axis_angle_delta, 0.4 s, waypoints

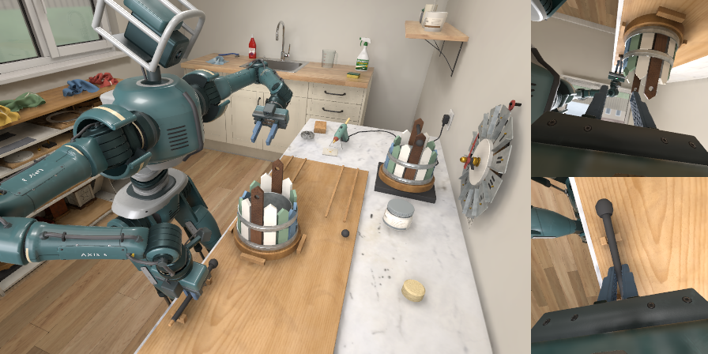R 324 -338 903, 0 26 -97, 100 0 0, 10. L 315 105 1102, 0 -88 -47, 100 0 -1, 40. Base. Camera 637 -705 1501, -30 80 -53, 93 36 2

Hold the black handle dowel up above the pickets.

right position: -0.3 1.9 7.8; rotation: 0.22 0.93 0.29 0.1; gripper: 0.0
left position: 0.0 0.0 0.0
base: 0.0 0.0 0.0
